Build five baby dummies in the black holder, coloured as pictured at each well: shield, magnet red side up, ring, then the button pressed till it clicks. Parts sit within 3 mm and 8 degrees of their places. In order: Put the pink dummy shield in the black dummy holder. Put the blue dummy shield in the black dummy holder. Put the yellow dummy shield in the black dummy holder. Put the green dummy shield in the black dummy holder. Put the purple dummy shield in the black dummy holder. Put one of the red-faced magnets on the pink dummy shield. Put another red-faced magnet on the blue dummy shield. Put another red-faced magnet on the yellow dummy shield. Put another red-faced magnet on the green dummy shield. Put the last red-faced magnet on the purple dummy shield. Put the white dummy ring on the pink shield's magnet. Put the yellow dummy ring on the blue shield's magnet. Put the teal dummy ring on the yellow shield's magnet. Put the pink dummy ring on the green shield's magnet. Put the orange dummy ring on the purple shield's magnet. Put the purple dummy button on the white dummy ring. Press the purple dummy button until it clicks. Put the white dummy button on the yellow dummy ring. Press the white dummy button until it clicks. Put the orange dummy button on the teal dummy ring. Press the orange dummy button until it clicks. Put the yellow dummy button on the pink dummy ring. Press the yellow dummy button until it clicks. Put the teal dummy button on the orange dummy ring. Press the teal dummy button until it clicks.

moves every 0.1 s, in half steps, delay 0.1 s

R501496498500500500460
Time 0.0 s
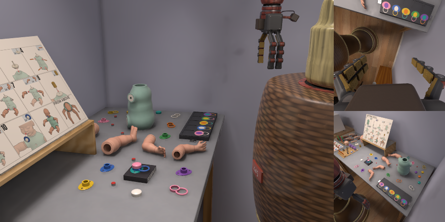C517 R586544530500600501497499600132e586399457

R498496495500500500460
R495498493500500500460
R483498480
R467496464
R448496448499500502460
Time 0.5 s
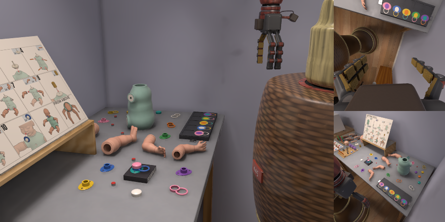C517 R584544528500600500497500600129e585398456

R432496434499500502460
R424498427500500500460
R423498425500500500460
R424498427499500502463
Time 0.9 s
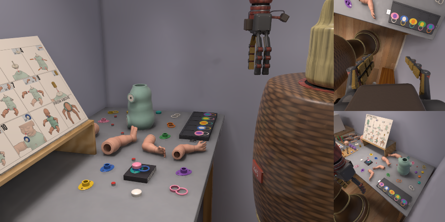C517 R571544515500600501497499600097e579395447

R425498426
R425498426
R425496426
R425496426
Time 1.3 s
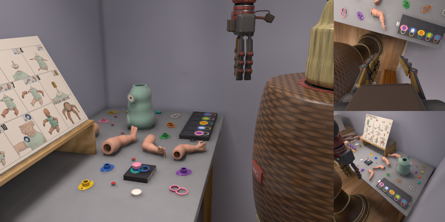C517 R554544500501600501497499600060e573392438

R425498426
R428498429
R432498434497500501500
R446496447
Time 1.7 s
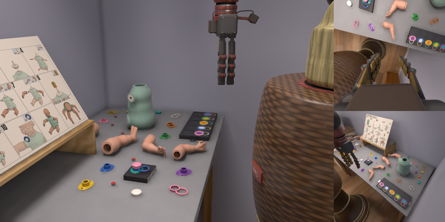C517 R539544486500600501497499600060e568390430

R465496463
R482496478
R494496490
hold
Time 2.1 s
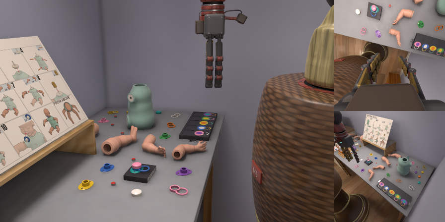C517 R528544476501600500497500600060e566390427

hold
hold
hold
hold
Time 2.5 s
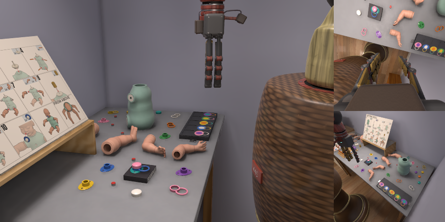C517 R528544476500600500497500600060e566390427

hold
R504496497
R504494495
hold
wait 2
